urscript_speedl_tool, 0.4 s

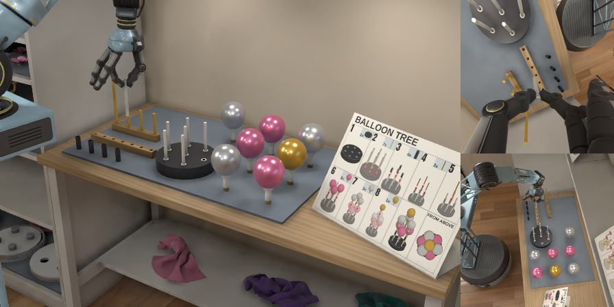R -343 652 1925, -9 100 -4, -86 -10 -50, 3, tips 0 -14 175, 30 105 172, 0 13 177, -30 98 175. Camera 910, 0 43 90, 100 0 0

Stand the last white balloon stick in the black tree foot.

speedl(in_tool([0.196, -0.105, -0.082, 0.00, -0.03, 0.38]), a=5)
rq_move(255)
set_thumb([0.000, 0.000, 0.000])
set_index([0.000, 0.000, 0.000])
set_middle([0.000, 0.000, 0.000])
set_ring([0.000, -0.005, 0.001])
